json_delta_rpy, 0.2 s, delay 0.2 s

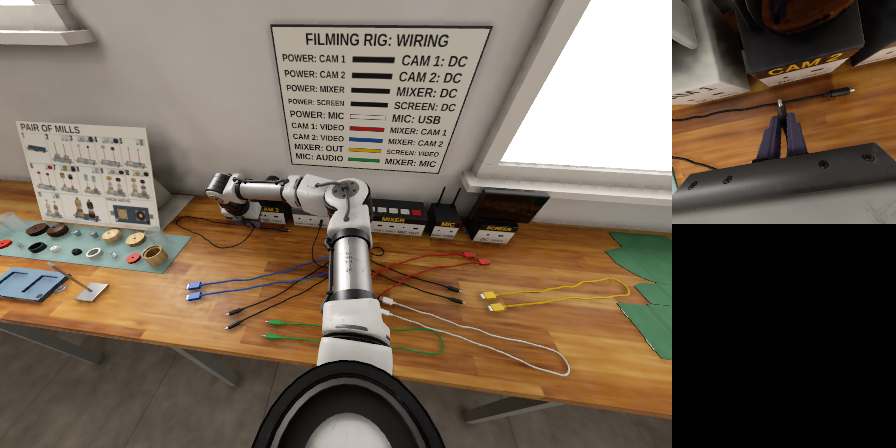R 783 364 904, 36 -1 -93, -1 -100 1, 10. Base. Camera 251 10 1460, 71 8 -70, 12 -99 0

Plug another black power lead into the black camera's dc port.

{"arm": {"position": {"x": 6.2, "y": -8.9, "z": -4.2}, "rotation": {"roll": 0.4, "pitch": 0.5, "yaw": 0.3}, "grip": 0.00}}
